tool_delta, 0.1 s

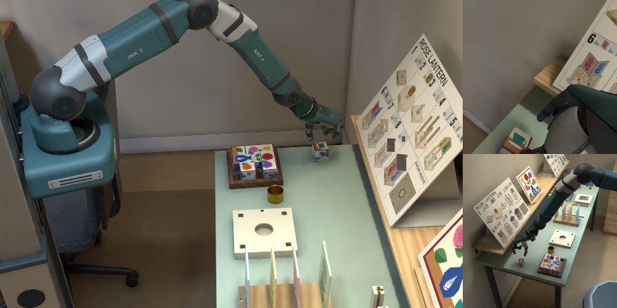R 211 1042 1442, -2 96 26, 100 0 9, 32, tips 15 14 124, 15 79 126, 7 44 74. Base. Camera 1129, -2 60 80, 100 4 0

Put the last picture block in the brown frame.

R500500524500500500504t500497500i500502500m500500499 B500500500
